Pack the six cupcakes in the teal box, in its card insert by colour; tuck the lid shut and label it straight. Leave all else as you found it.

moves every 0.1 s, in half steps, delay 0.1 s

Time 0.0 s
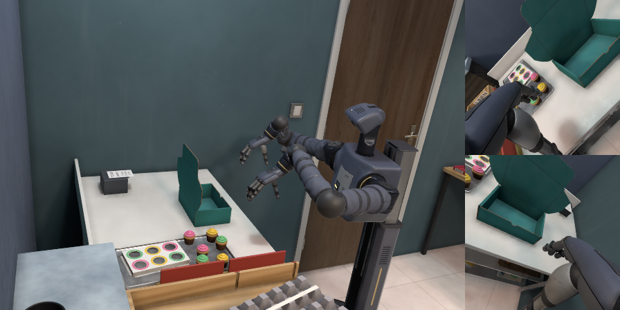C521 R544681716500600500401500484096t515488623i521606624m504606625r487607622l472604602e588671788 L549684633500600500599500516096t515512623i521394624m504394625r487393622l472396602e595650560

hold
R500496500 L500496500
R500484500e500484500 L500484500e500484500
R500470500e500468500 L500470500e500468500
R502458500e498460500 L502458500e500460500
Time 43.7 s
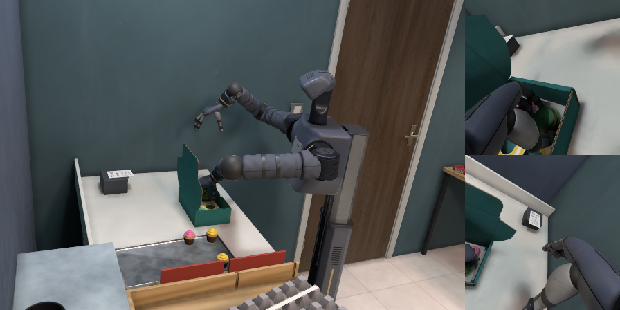C521 R487651731500600500400500492096t515488623i521606624m504606625r487607622l472604602e552640793 L490720694506598517594500465029t515484625i515423625m506456568r490459561l479460555e513644602

Lt500504500m500501505l500501503
Lr500500502
Lm500500502r500500502l500500502
L500486500r500500502l500500502
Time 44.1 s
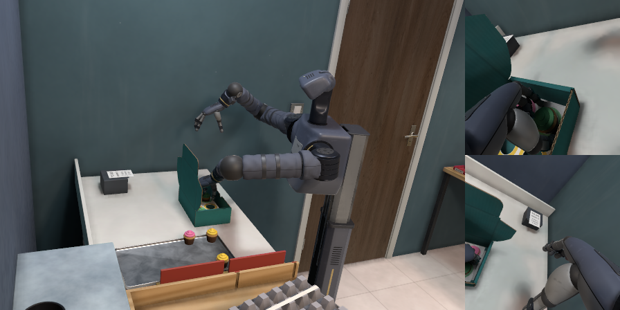C521 R487651731500600500400500492096t515488623i521606624m504606625r487607622l472604602e552640793 L490720694506598517594500465037t515489625i515418625m506457573r490459563l479461558e513644602

L500464500m500500501
L504450484494494499500r500501501
L512450460486484497500
Re500500500 L518456430483478496500e501446473
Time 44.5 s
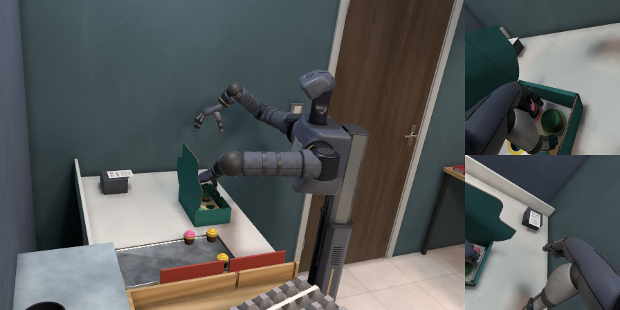C521 R487651732500600500400500492096t515488623i521606624m504606625r487607622l472604602e552640793 L491712692506599514595499468037t515489625i515418625m506457574r490460565l478461559e513639601

L523466401481478495500e506446454
L528476383481478495500e511456433
L529482377483478496500e516466428
L529486377484478496500e521470425
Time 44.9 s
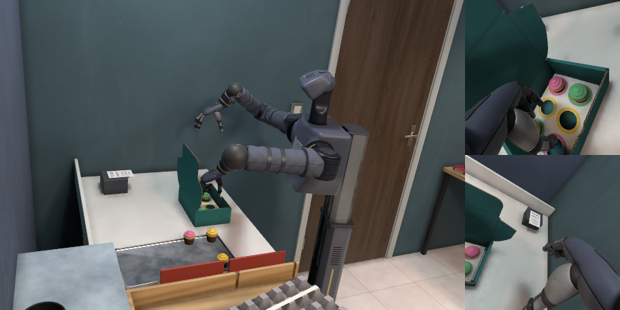C521 R487651732500600500400500492096t515488623i521606624m504606625r487607622l472604602e552640793 L496706670508600502599493485037t515489625i515418625m506457574r490460566l479461560e514629591

L529490377485476494500e526474422
L527494377485476494500e531478425
L527498377485476494500e536484425
L526502374484474496500e540488425
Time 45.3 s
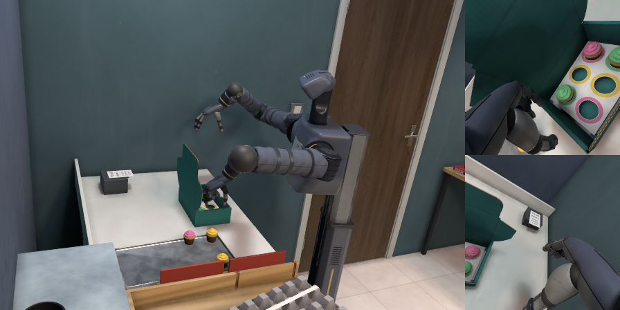C521 R487651732500600500400500492096t515488623i521606624m504606625r487607622l472604602e552640793 L502703643511599493599489504037t515489625i515418625m506457574r490460566l479461560e520623574

L524504374484472496500e545490429
L521506375484470496500e549494430
L520508375484468496500e552500433
L517510376482468497500e551500439
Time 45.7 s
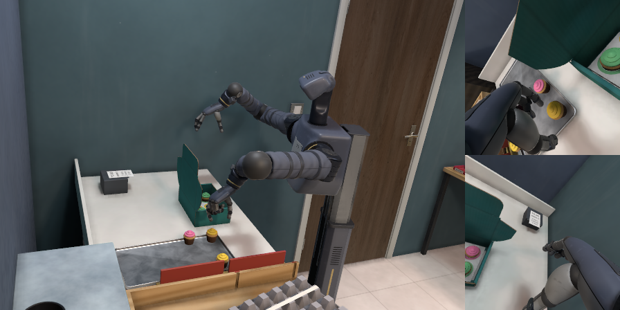C521 R487651731500600500400500492096t515488623i521606624m504606625r487607622l472604602e552641793 L508704615516598485596488526037t515489625i515418625m506457574r490460566l479461560e530621557

L515512376482468497500e554504444
L513514377480464497500e553514445
L510518379478460498500e549532453
L510520397477462500500
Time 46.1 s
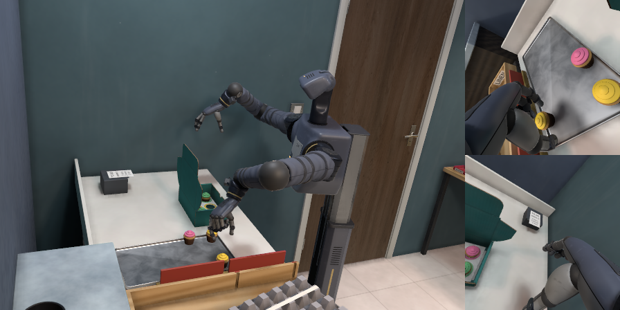C521 R487651731500600500400500492096t515488623i521606624m504606625r487607622l472604602e552640793 L511707588523595478585492552037t515489625i515418625m506457574r490460566l479461560e542622544

L506522429479466501500
L501518463484474500500
L499508489
hold
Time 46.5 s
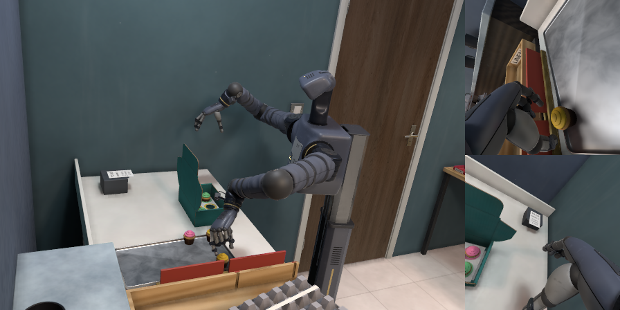C521 R487651731500600500400500492096t515488623i521606624m504606625r487607622l472604602e552640793 L512711574528591471571500570037t515489625i515418625m506457574r490460566l479461560e546628540

hold
hold
L500514500
L500526500
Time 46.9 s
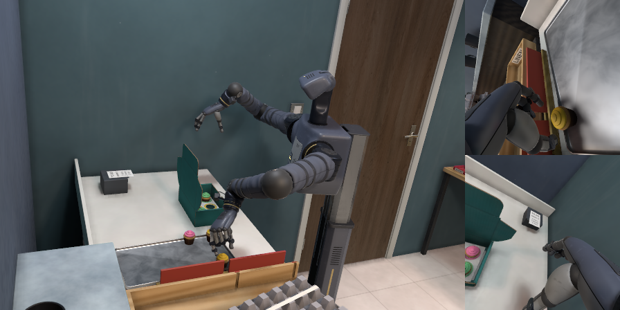C521 R487651731500600500400500492096t515488623i521606624m504606625r487607622l472604602e552640793 L512711574528591471571500570037t515489625i515418625m506457574r490460566l479461560e545628541

L500530500
L500530500
L500528500
L502526500e490506508
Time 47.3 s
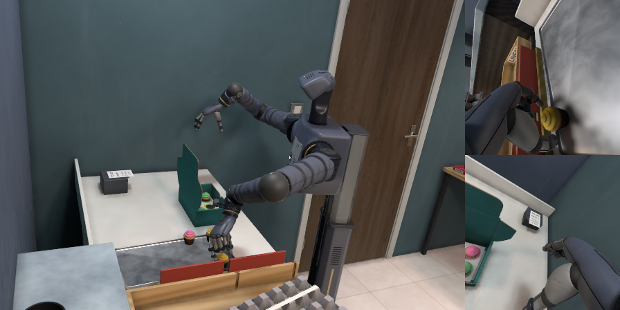C521 R487651731500600500400500492096t515488623i521606624m504606625r487607622l472604602e552640793 L512718574529591471571500570037t515489625i515418625m506457574r490460566l479461560e543631542

L500514500e492502508
hold
L500500500
hold
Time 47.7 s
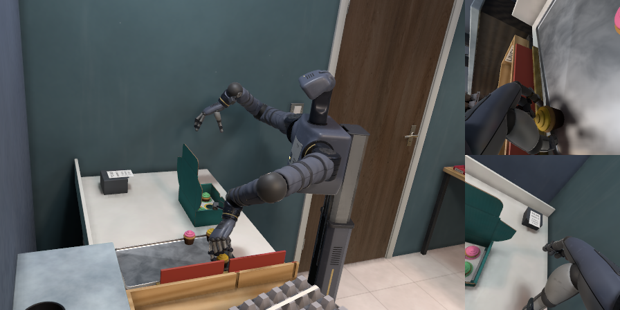C521 R487651731500600500400500492096t515488623i521606624m504606625r487607622l472604602e552640793 L512720574528591471571500570037t515489625i515418625m506457574r490460566l479461560e542632543

Lt500496500i500504500
Lt500489500i500511500
Lt500496500i501504500m500500499l500500499
Li500502500m500499500l501500500
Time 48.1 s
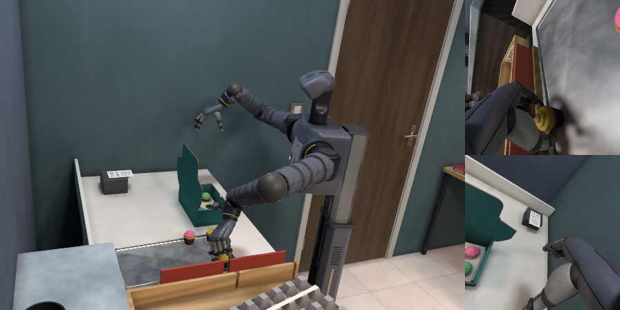C521 R487651731500600500400500492096t515488623i521606624m504606625r487607622l472604602e552640793 L512720574528591471571500570028t515483625i515424626m506457574r490460566l479461559e542632543

Lt500499500i500503500
Lt500496499i500506499m500500498r500499498l500500499
L500496500m500500497r500500497l500500497
L500476500t500495499i501505499m500500497
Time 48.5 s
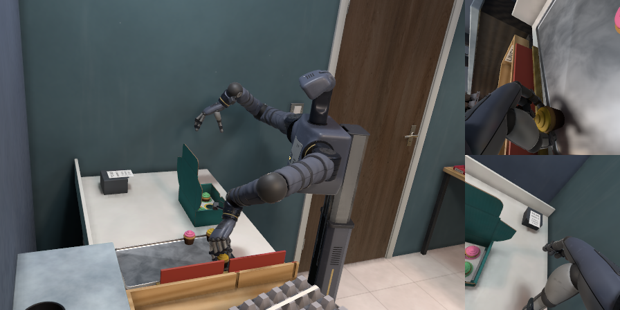C521 R487651731500600500400500492096t515488623i521606624m504606625r487607622l472604602e552640793 L512720574528591471571500570027t515483624i515426625m506456573r490460565l479461559e542632543

L500456506500502500500i500504500m500500497r500500497l500500498
L498446531501522504500l500499498
L497444561502542509500m500500498r499499499
L491450591501548511500e467474531
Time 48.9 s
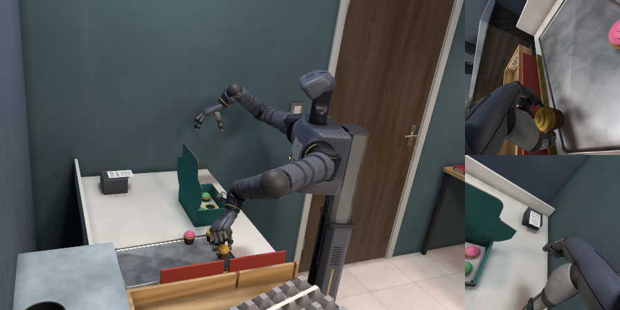C521 R487651731500600500400500492096t515488623i521606624m504606625r487607622l472604602e552640793 L512711579523592469579501561026t515483624i515426625m506456569r490460561l479460555e544629542

L486458612501546511500e442474557
L483464622500544508500e431478575
L483470622498540508500t500495500i501505499r500499499e433488586
L484474620499536506500e439490594
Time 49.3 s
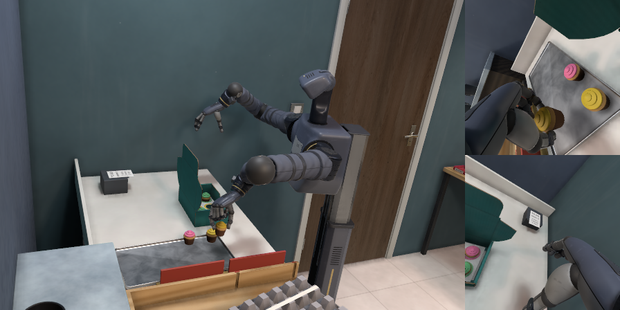C521 R487651731500600500400500492096t515488623i521606624m504606625r487607622l472604602e552640793 L508702603504593464595508531026t515482624i515427625m506456568r490459561l478460555e533623553

L482474619497534505500e445490595
L476478620497532503500e452492597
L473486621496532501500e460494599
L467494620496532501500e469496597
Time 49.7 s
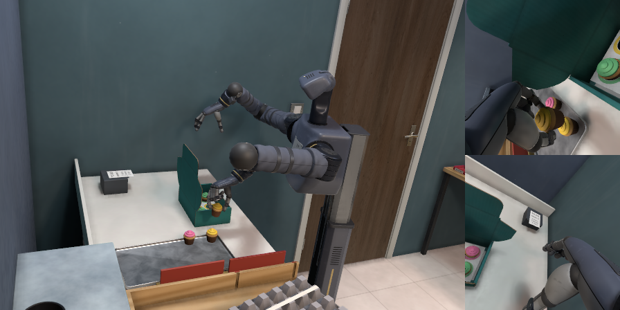C521 R487651731500600500400500492096t515488623i521606624m504606625r487607622l472604602e552640793 L503697629491592462599512506025t515482624i515428625m506456568r490459560l478460555e520621574

L460504618496532499500e477502589
L453516612497530495500e484510580
L448528606498530493500e488518573
L442540599498532491500e490528562
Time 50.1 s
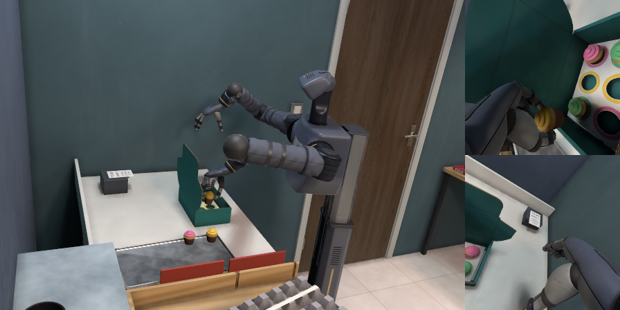C521 R487651732500600500400500492096t515488623i521606624m504606625r487607622l472604602e552640793 L493699655485591461598509482024t515481624i515428625m506456568r490459560l478460555e514622595

L443550587498532491500e493536550
L456552559498528491500e496534530
L474546530500524492500e498538508
L487528509501514496500e499526496
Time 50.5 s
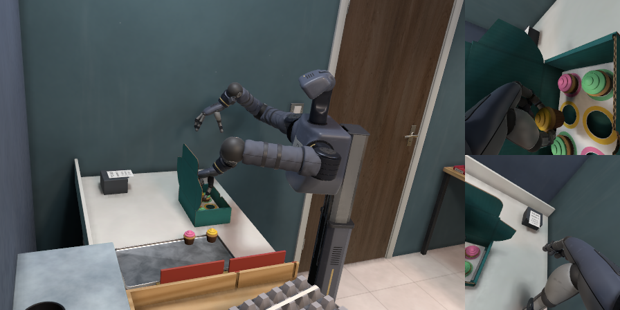C521 R487652732500600500400500492096t515488623i521606624m504606625r487607622l472604602e552640793 L483709672483591462592501461024t515481624i515428625m506456568r490459560l478460555e513628607

L496510499e500512494
hold
L500500498
hold
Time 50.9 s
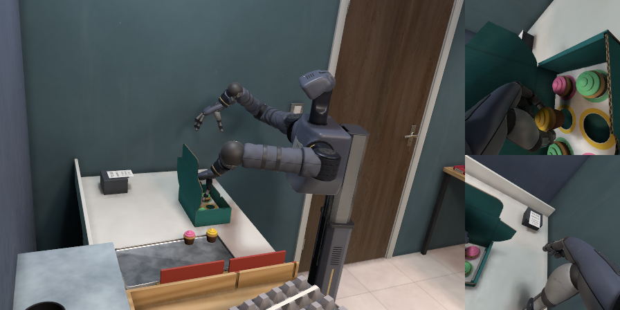C521 R487651731500600500400500492096t515488623i521606624m504606625r487607622l472604602e552640793 L482711673482591463590500457024t515481624i515428625m506456568r490459560l478460555e513632606

hold
hold
L500500498
hold
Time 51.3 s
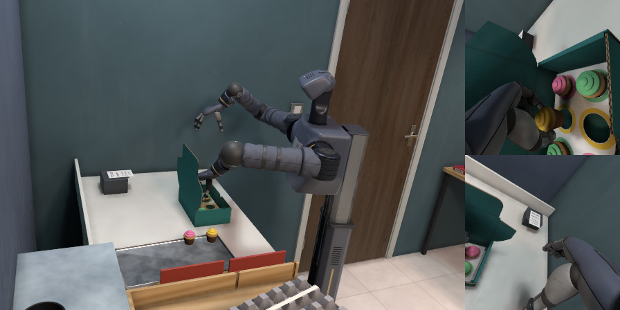C521 R487651731500600500400500492096t515488623i521606624m504606625r487607622l472604602e552640793 L482711673482591463590500457024t515481624i515428625m506456568r490459560l478460555e513632606

hold
L498514500
L496528499
L496530499
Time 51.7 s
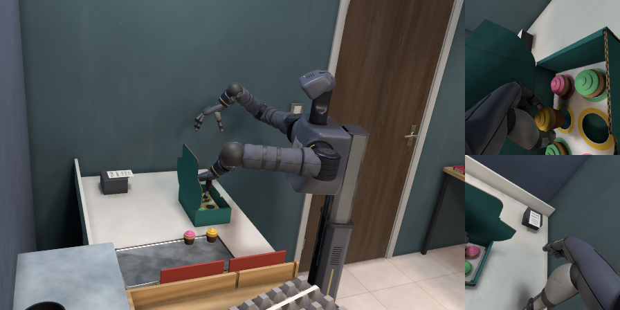C521 R487651732500600500400500492096t515488623i521606624m504606625r487607622l472604602e552640793 L482714672482591463590500457024t515481624i516428625m506456568r490459560l478460555e513633606

L498526500e501530496
L500524500e501534494
L500522498e502528492
L500512500e501516494
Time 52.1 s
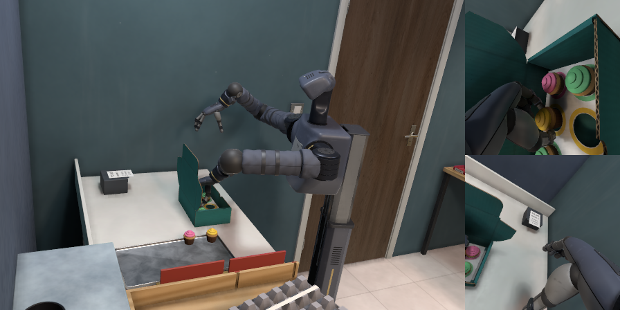C521 R487651731500600500400500492096t515488623i521606624m504606625r487607622l472604602e552640793 L481719672482591463590500457024t515481624i516428625m506456568r490459560l478460555e513639606

hold
L500500500
hold
Li500503500
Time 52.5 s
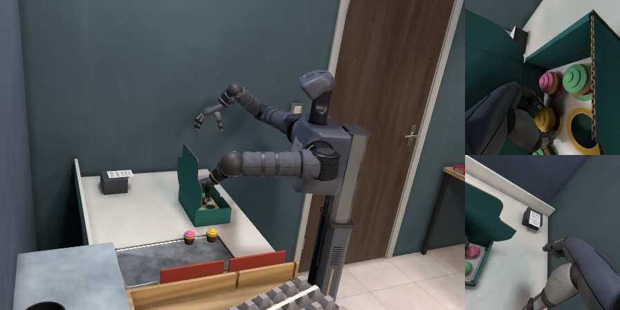C521 R487651731500600500400500492096t515488623i521606624m504606625r487607622l472604602e552640793 L481720672482591463590500457024t515481624i516428625m506456568r490459560l478460555e513641606

Lt500499500i500501500
Lt500501500i500499500
Lt500503500i500498500
Lt500504500i500497500
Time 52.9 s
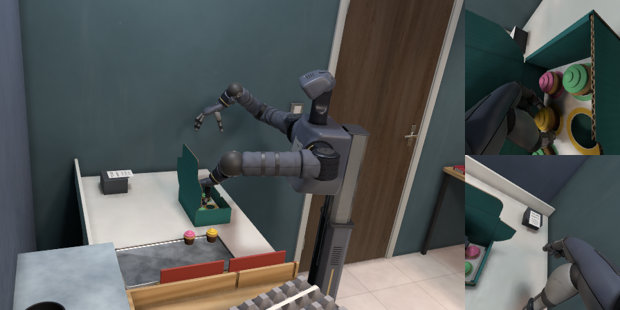C521 R487651731500600500400500492096t515488623i521606624m504606625r487607622l472604602e552640793 L481720672482591463590500457025t515482624i515427625m506456568r490459560l478460555e513641606

Lt500505500i500496500
Lt500506500i500492500m500500503r500500502l500500502
Lm500500504r500502503l501501503
Lm500500504r500502503
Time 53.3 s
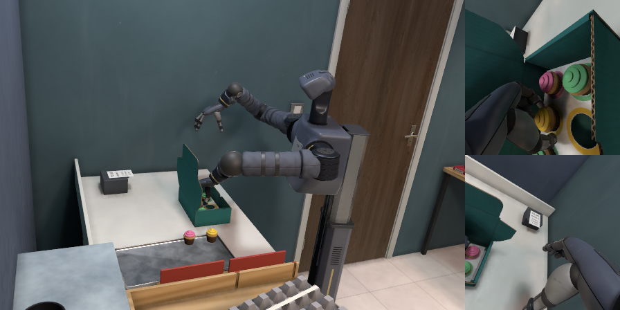C521 R487651731500600500400500492096t515488623i521606624m504606625r487607622l472604602e552640793 L481721672482591463590500457034t515488624i515421625m506456570r490459562l478460556e513641606

Li500498500m500500503r500501503l500501503
L500496500l500500502
L500478500
L503456495500502498500r500500501
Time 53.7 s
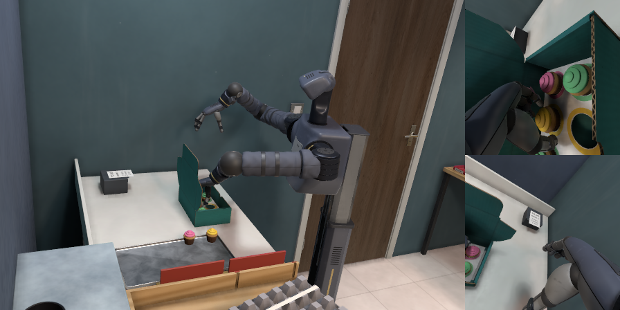C521 R487651731500600500400500492096t515488623i521606624m504606625r487607622l472604602e552640793 L481720672482591463590500457037t515489624i515418625m506456574r490460565l478461559e513641606

L522448479507508489500
L543448461511514482500
Re500498500 L564458436514516479500e515462394
L579470417516516479500e529468379
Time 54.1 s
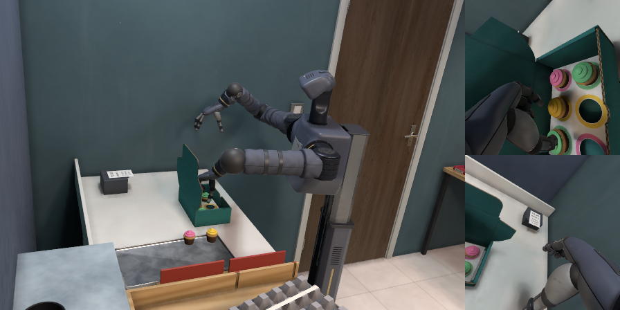C521 R487651732500600500400500492096t515488623i521606624m504606625r487607622l472604602e552640793 L486710668487594468588496452037t515489624i515418625m506456574r490460566l479461559e513635595

L582478405516514479500e543478371
L575480399513510481500
L561480392515504483500
L546484384514500485500
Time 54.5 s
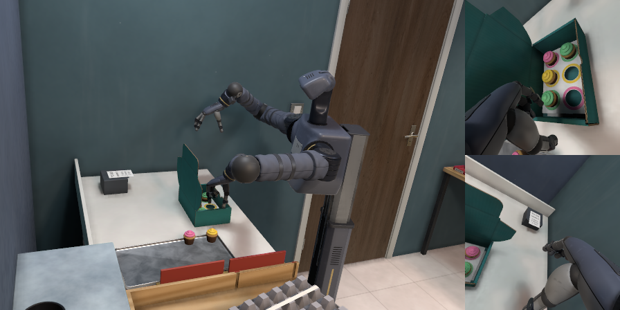C521 R487651731500600500400500492096t515488623i521606624m504606625r487607622l472604602e552640793 L505704646499598481581490442037t515489624i515417625m506456574r490460566l479461559e523629567

L517486378514496487500e616490371
L485494381515490491500e615488395
L446504397513488497500
L416516419510486501500
